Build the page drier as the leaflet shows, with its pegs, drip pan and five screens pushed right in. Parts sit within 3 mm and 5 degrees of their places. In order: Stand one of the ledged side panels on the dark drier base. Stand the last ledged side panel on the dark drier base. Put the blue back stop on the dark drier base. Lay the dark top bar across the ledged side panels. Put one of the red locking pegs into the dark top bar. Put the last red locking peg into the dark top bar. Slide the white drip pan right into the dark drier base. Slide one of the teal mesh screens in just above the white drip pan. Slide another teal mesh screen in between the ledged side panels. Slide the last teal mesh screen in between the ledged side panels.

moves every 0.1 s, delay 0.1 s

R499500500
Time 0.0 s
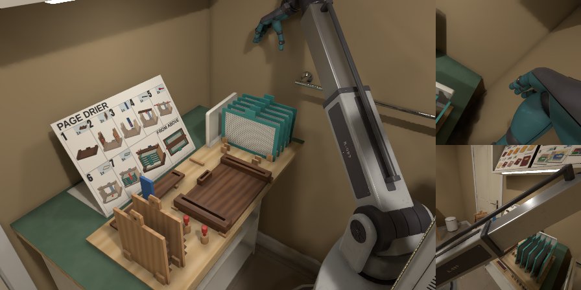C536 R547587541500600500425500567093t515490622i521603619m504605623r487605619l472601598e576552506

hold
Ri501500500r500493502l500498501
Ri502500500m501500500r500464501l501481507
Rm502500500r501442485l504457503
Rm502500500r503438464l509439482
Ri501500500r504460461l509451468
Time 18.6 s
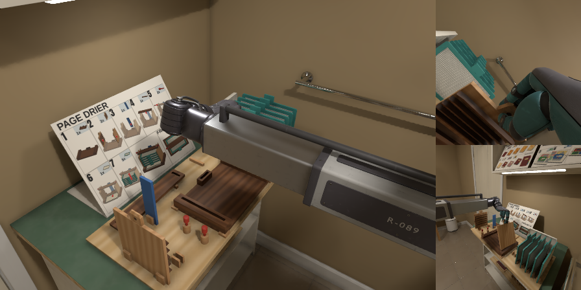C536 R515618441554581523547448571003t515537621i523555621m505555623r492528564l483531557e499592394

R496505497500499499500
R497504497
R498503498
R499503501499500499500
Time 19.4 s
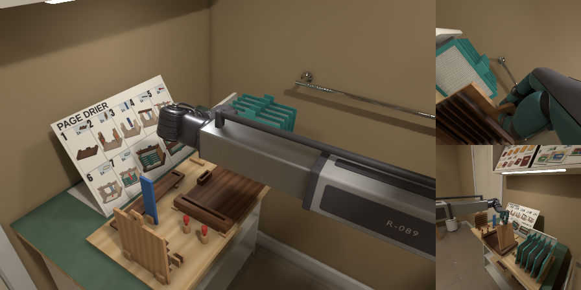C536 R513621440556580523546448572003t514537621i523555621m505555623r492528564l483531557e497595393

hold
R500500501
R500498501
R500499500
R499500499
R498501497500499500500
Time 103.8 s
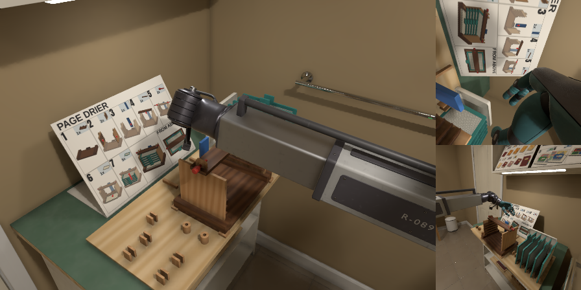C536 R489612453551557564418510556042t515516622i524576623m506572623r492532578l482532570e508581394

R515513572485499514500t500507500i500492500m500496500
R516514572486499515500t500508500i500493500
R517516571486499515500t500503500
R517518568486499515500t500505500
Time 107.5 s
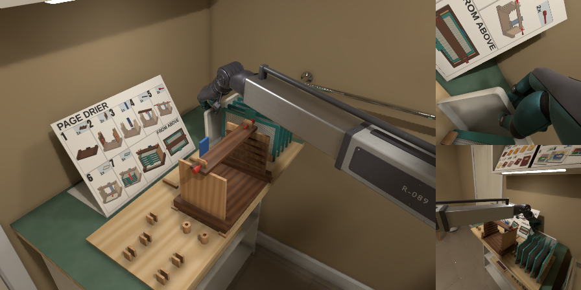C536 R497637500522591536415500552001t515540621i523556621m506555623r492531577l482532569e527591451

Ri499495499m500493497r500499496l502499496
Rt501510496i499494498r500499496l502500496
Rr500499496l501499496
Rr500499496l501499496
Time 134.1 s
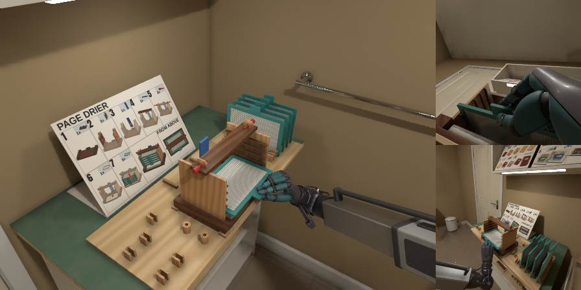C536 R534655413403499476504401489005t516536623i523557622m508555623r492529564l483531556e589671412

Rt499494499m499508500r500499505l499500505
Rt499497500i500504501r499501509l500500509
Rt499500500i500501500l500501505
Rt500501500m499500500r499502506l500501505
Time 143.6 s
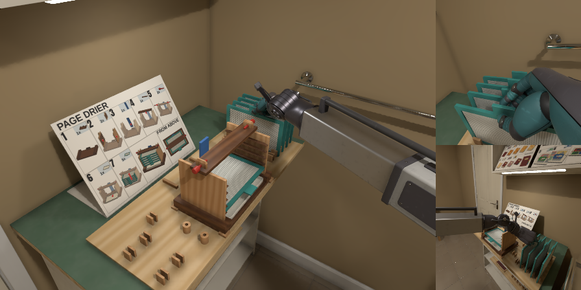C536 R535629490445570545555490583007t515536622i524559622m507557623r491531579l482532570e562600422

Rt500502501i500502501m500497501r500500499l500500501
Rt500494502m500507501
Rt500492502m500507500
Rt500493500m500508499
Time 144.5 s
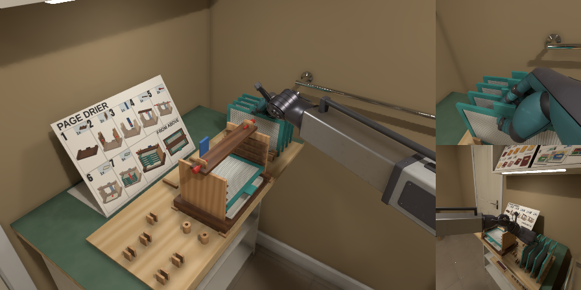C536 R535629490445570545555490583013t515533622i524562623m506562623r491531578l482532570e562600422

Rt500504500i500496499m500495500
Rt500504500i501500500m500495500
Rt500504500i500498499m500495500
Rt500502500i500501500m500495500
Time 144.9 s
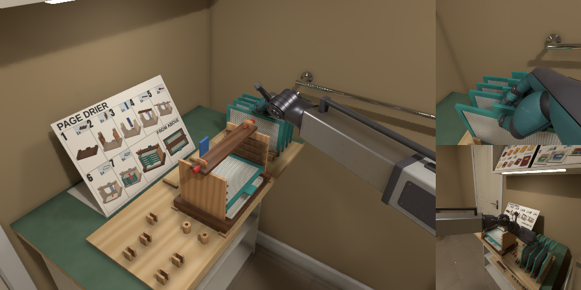C536 R535629490445570545555490583005t515538622i524558622m506557623r491531578l482532570e562600422

Rt500499500m500500499
Rt500506498i499504501m499497498
Rt502516494i499499500m499493496r500499496l501500497
Rt503523489i498493498m499488494l502499496
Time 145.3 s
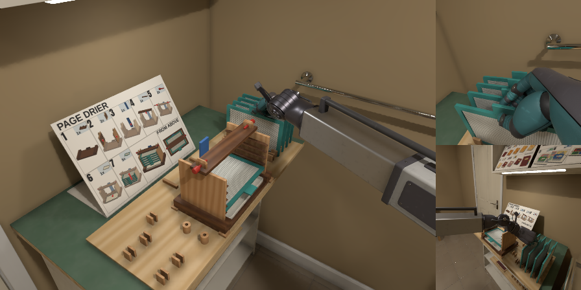C536 R535629490445570545555490583003t515540622i523560622m506556623r491531578l482532570e562600422

Rt503522489i499491497m499486493r500499496
Rm499485493r500499496l502499496
Ri499493498r500499496l501499496
R500500499r500499496l501499496
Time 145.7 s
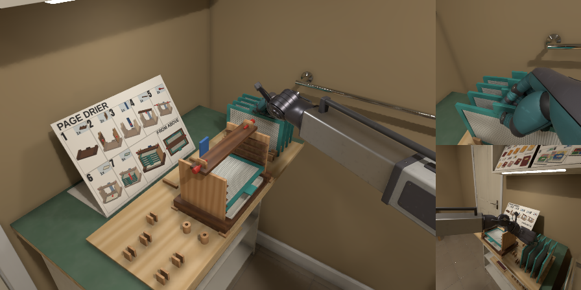C536 R535629490445570545555490583001t516541621i523558622m508556623r492530573l483531564e562600422

Rr500499496l501499496
Rt501520490r500499496l501500497
hold
Rm496485492r500499496l500500498
R500497500
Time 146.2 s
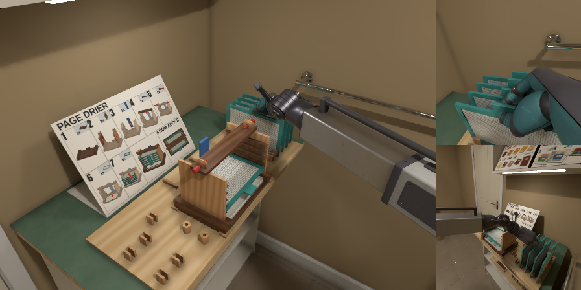C536 R535629490445570545555490583001t516541621i523558622m508556623r492529569l484530560e562600421

R500486500r500500496l500501498
R500474498
R505468490502500504500
R513469479504499508500m505485492r500500497
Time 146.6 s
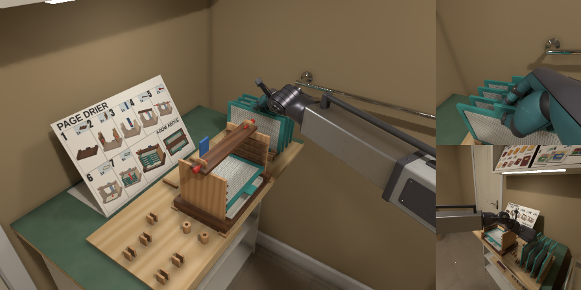C536 R535622489445570545555489583001t513541621i523558622m500556623r492529566l483531557e563593420

R528474466508498510500
R541481458511497511500i499490497m504488494
R550490454514496511500
R553500455516495511500
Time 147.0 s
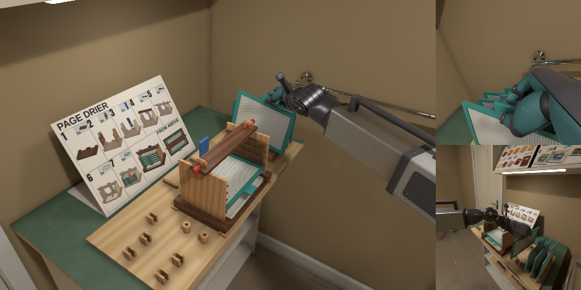C536 R545613477436558550554488583000t516541621i523559622m504554622r492528564l483531557e576592406

R555513460517492511500t498520490i499491497m497489494
R555523464519488510500
R555529468523485508500
R553530470525482505500
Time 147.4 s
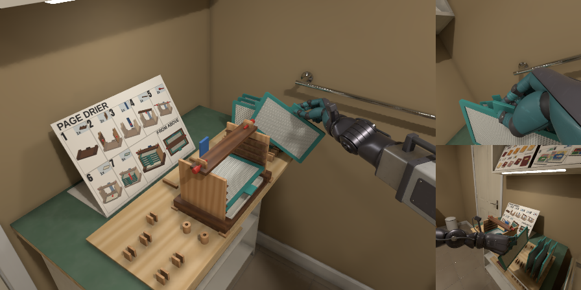C536 R567615460423534554547475584000t517541621i523558622m506555623r492528564l483531557e603607387

R550528470527482501500
R547524468529484498500
R541522461531487497500
R533521453532488497500
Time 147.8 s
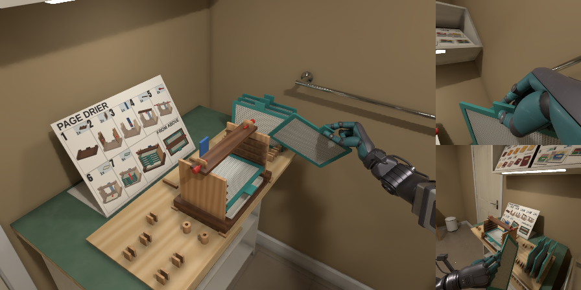C536 R588625446411513543529444578000t516541621i523559622m505555623r492528564l483531557e628629382

R519520444530487497500
R504520439527486498500
R487519439524485498500t498519491m500488494
R475518442522484499500
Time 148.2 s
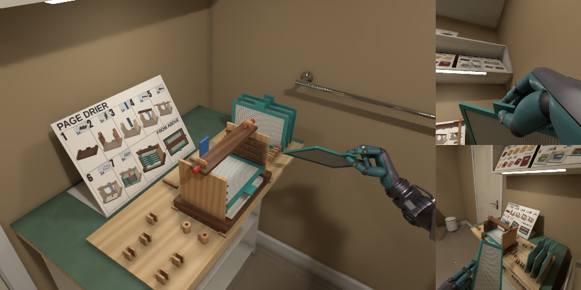C536 R596633420404500528514413548000t516541621i523559622m505555623r492528564l483531557e640648373

R464517446522482499500
R457517450522480500500
R452517456523480501500
R450517463524482503500
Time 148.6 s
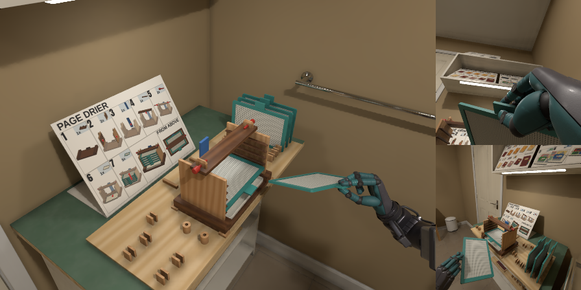C536 R584639399400496508506403525001t516541621i523559622m505555623r492528564l483531557e633654371

R456515476522486503500
R466511489519491503500
R480506497512495502500
hold
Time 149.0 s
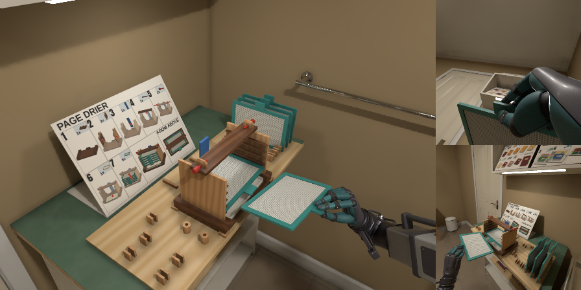C536 R566644387401493487508400496001t516541621i523559622m505555623r492528564l483531557e618661378

hold
Rt497519491
hold
hold
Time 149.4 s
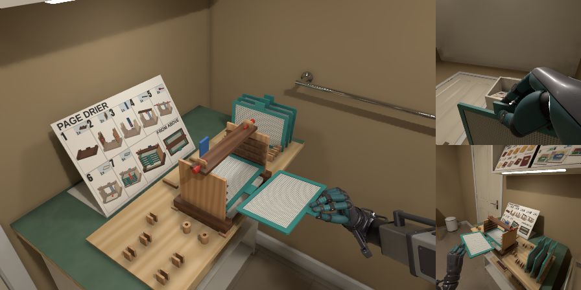C536 R565645387401493485509401492001t516541621i523559622m505555623r492528564l483531557e616662380

R499501502
hold
hold
R499500501
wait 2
R495503505504501501500
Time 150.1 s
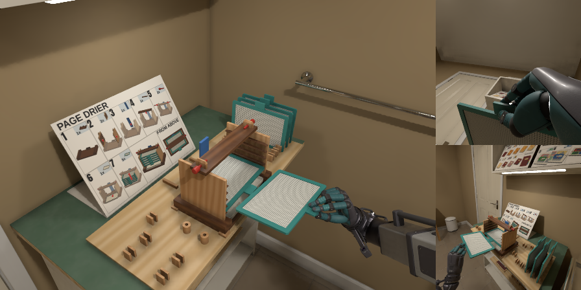C536 R564645387401493485509401492001t516541621i523559622m505555623r492528564l483531557e616662381

R491505510507502502500t496518491i498490497
R488505511506502502500
R488502510
R488500508
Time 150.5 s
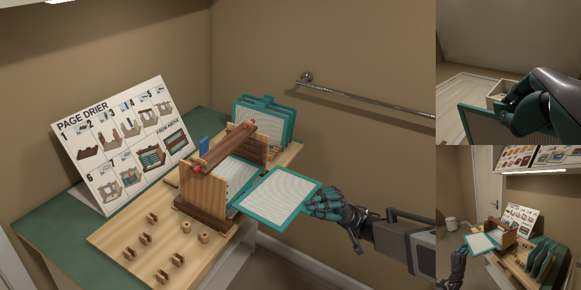C536 R561646390401492486510402485001t515541621i523559622m505555623r492528564l483531557e613663385

R489500507
R493500505
R497500503
hold
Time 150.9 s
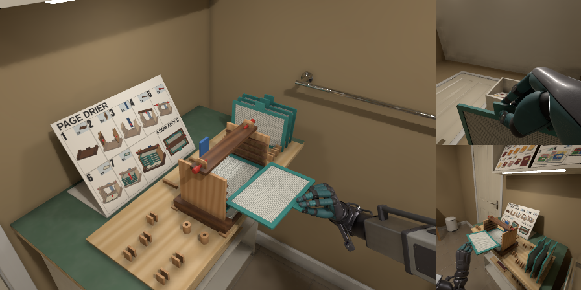C536 R557646393401491486511402484001t515541621i523559622m505555623r492528564l483531557e609664388

hold
R498500500499499500500
R497500499
R496500499499499499500
R497500500499499499500
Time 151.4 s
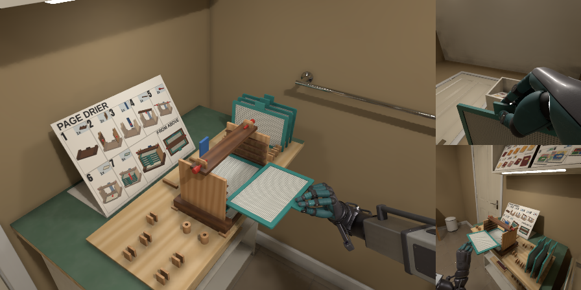C536 R556646392401492486511402486001t515541621i523559622m505555623r492528564l483531557e609664387

R497500503499498500500
R498500506500496500500
R498500508500496500500
R498500509500496500500t496518492
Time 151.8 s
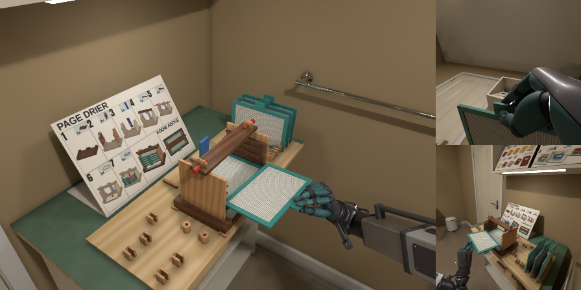C536 R556646393402492483510401487001t515541621i523559622m505555623r492528564l483531557e608664389

R498500508500496500500
R498501508500497500500
R497500507500498500500
R495500507
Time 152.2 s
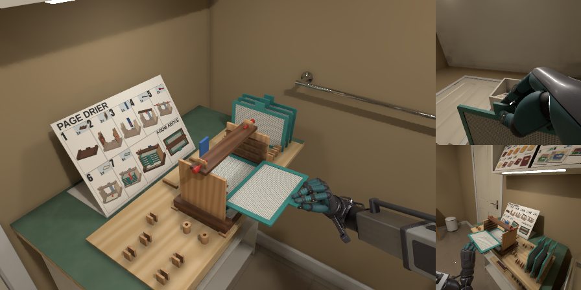C536 R555646396403492477511401487001t515541621i522559622m505555623r492528564l483531557e606664394

R495500507500499500500
R495500507
hold
hold
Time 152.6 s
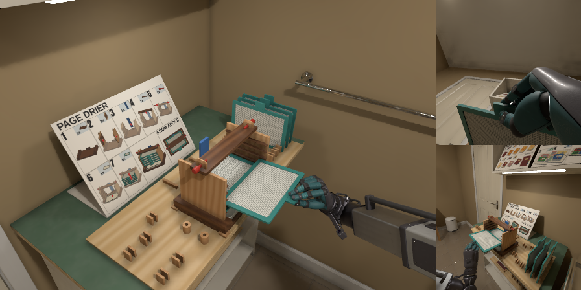C536 R553646399403492476511401487001t515541621i522558622m505555623r492528564l483531557e605664398

hold
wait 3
R500500500t495518492
hold
hold
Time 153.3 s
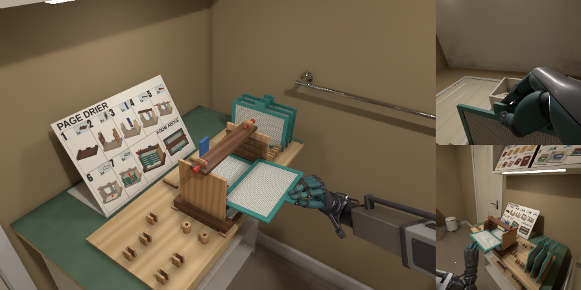C536 R553646399403492476511401487001t515541622i522558622m505555623r492528564l483531557e605664398

hold
R490501508500499501500
R480502515
R474502518
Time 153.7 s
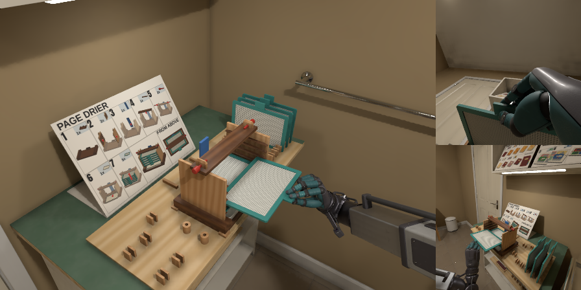C536 R549646402404492475512401488001t514541622i522558622m505555623r492528564l483531557e601665401

R474502518499500500500
R475502518
R476503518499500500500
R478506516
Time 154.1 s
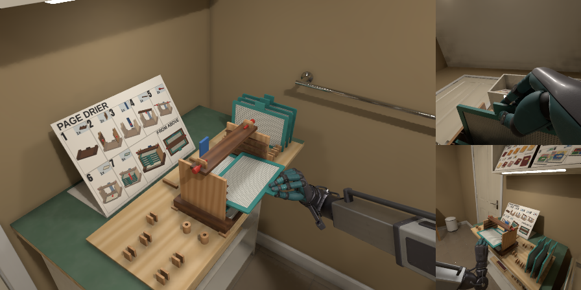C536 R539647409404491474512401489001t514541622i522558622m505555623r492528564l483531557e592667408

R481510513t496513494i499492498m500491496
R489507508t499505498i500498499m500497498r500500499
R496503503t500499500i500501500m500501500r500501500
Rr499500500
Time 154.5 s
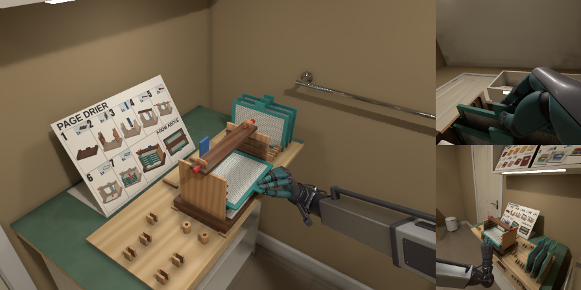C536 R534650413404491474512401489003t515539622i523558622m506556623r492529565l483531557e587669412

Ri500502500m500501500r500500499
Rt500500499r500500499
Rt500498499i500504500m500503499
Rt500496499i500505500m499504499
Rt500496500i500502500
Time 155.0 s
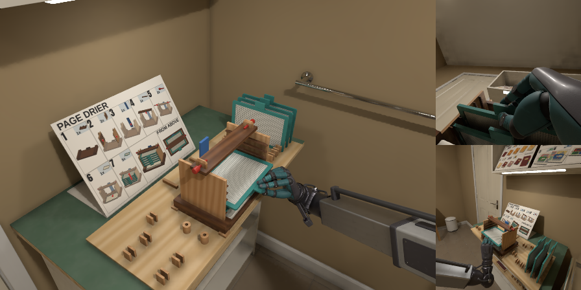C536 R534650412404491475512401489006t515538621i522561622m506558623r492529565l483531557e587669412

Rt500496501i500501500m500503501r500500503l500500502
R500500500t500497501i501501501m501502501r499501505l500500506
R506500496r499501505l500499507
R513500491i501500500m501501500l499501507
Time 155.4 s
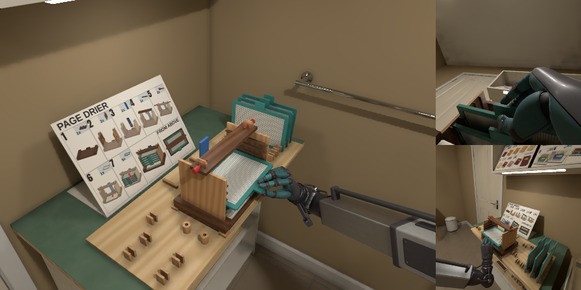C536 R534650412404491475512401489014t514534622i523564623m505562623r492529567l483531559e587669412

R518500489r500501503l500500504
R517498490i500498500r500501503
R511492494t501499500i500499500r500501503l500501502
R502488499r500501503l500501502
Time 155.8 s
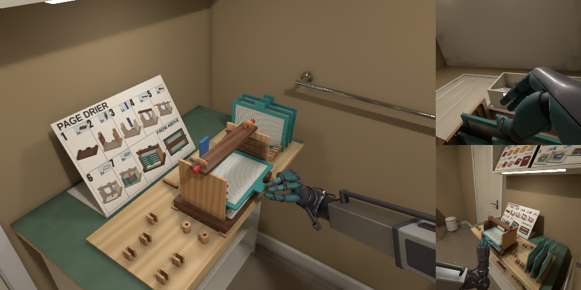C536 R541649408404491475512401489015t514533622i524563623m506563623r492530573l482531565e594668407

R492491506r500501503l500501502
R484497511l500501502
R483500512r500500502l500501504
R486500510
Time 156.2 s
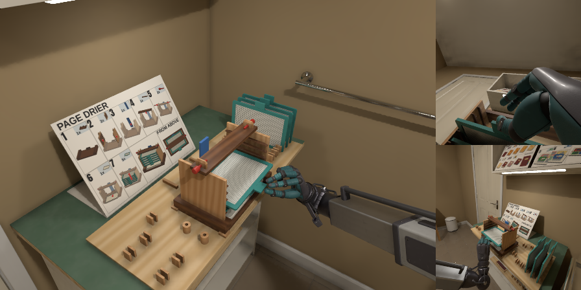C536 R537646410404491474512401489016t515532622i524563623m506563623r492531576l482532567e589666410

R491500507
R494500505
hold
R498500501
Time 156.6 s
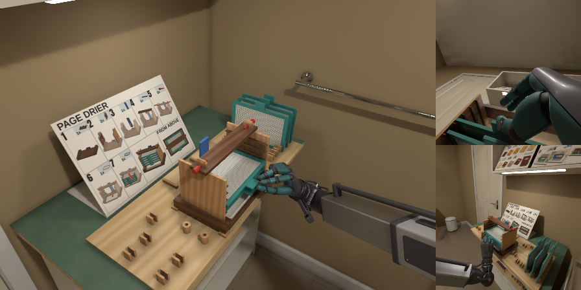C536 R534646413404491475512401489016t515532622i524563623m506563623r492531578l482532570e587666412

hold
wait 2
R499500501
hold
R499500501
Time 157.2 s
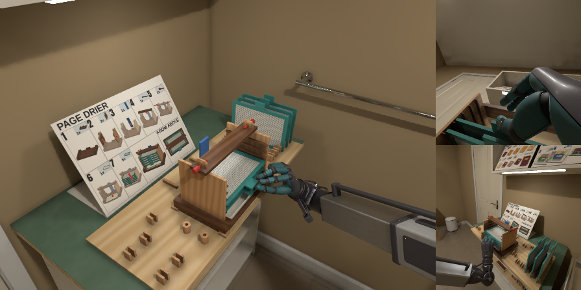C536 R534646413404491475512401489016t515532622i524563623m506563623r492531578l482532570e587666412

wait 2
R511498498496503499500
R522494499490507497500
R529487516482513495500
R528481538475518494500
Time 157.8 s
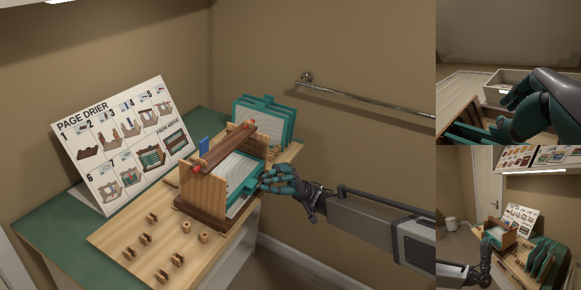C536 R539644414402492482509400497016t515532622i524563623m506563623r492531578l482532570e596663405

R526477554471522494500
R523476560470523494500
R517476563469524494500
R508476563468524494500
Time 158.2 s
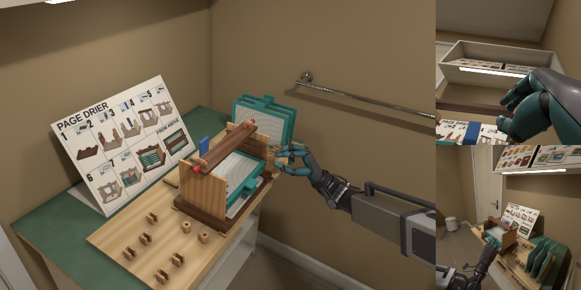C536 R549635437401500513504407536016t515532622i524563623m506563623r492531578l482532570e605650402

R498477562468524493500
R489477561468524492500
R485476559468524492500
R483475557469524493500
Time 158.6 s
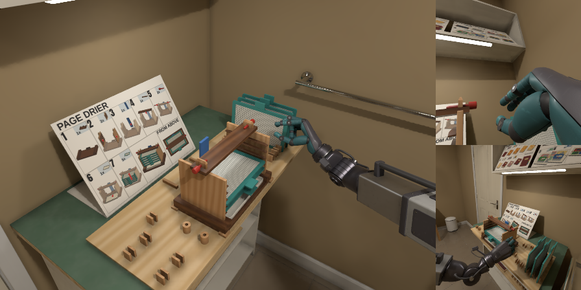C536 R548626463410522538513430571016t515532622i524563623m506563623r492531578l482533570e597628404

R484477555469525493500
R486481554469525493500
R487489550469524493500
R490496546470522494500
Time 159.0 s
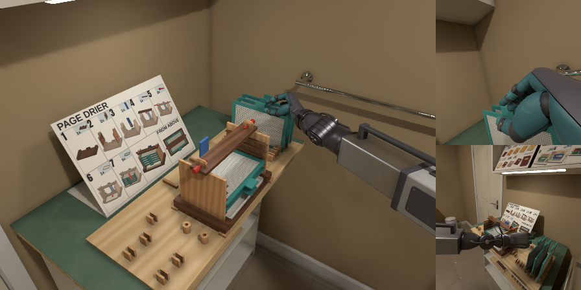C536 R543620483426546550532459585016t515532622i524563623m506563623r492531578l482533570e584610412

R492505532475519494500
R494509520481515495500
R496506509489509497500
hold
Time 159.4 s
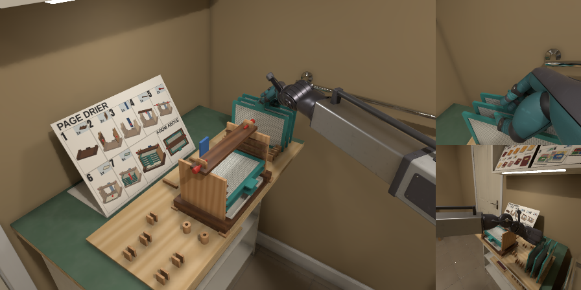C536 R541622497444569546554489583016t515532622i524563623m506563623r492531578l482533570e567594428

hold
hold
R499513503
R499524504t500502500i500497500m500497500
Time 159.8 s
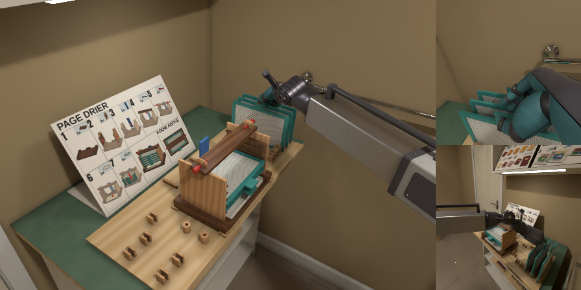C536 R540623497445570545556490583016t515532622i524563623m506563623r492531578l482533570e566595429

R500520503t500505500i500494499m500494500
hold
Rt500504500i500495499m500494500
Rt500504500i500496499m500494500
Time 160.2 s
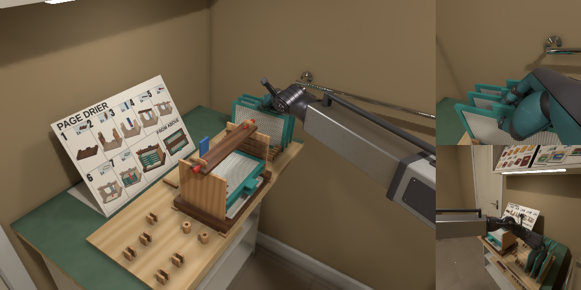C536 R540629498445570545555490583006t515536622i524558622m506558623r492531578l482533570e567599429

R499500500t499504500i500496499m500494500
Rt500504499i500499500m500498499
Rt501513494i499495498m499494496r500499497l501499498
Rt503522489i498491497m499490493r500499496l501499496
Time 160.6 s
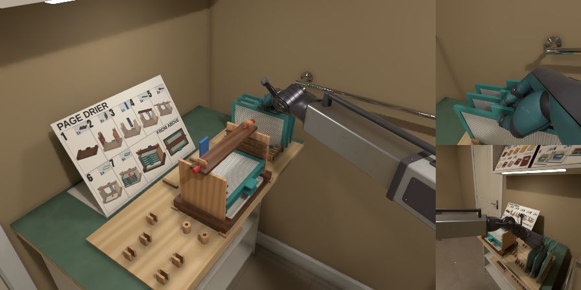C536 R540629498445570545555490583003t515537623i524555621m507554624r492531578l482533570e566599429

Rt503523488i497489496m499488493r500499496l502499496
Ri497489496m499488494r500499496l502499496
R500498500t503522490i497488496r500499496l502500496
R500487500r500499496l501499496
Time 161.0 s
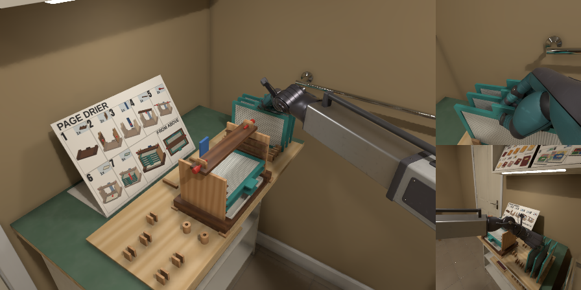C536 R540629498445570545555490583001t515539621i523555621m507554623r492530574l483531565e566599429

R500474498501499501500r500499496l501499496
R502467490503497504500i498490496r500499496l500499496
R505468480506495507500t503523489r500499496
R514469466512491510500r500499496
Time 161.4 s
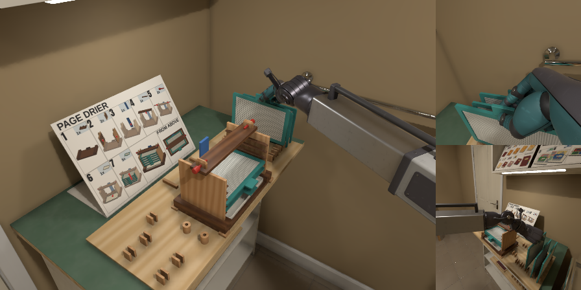C536 R541617494440565546553489584001t515538622i522554621m506553623r492529568l484530559e570591424

R522471454518488512500r500500496l500501499
R528475445524487512500
R527481443527488511500
R527485445530491511500r500500497l501500499
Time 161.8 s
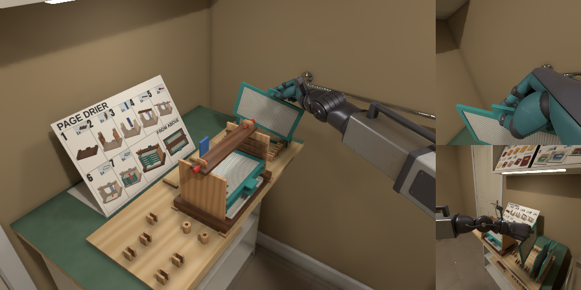C536 R551606473424540551541470586000t515538622i522554621m506553623r492528566l483531558e590598401

R527487449531495511500
R527490452532498510500
R527492456532499509500
R526496457533499508500
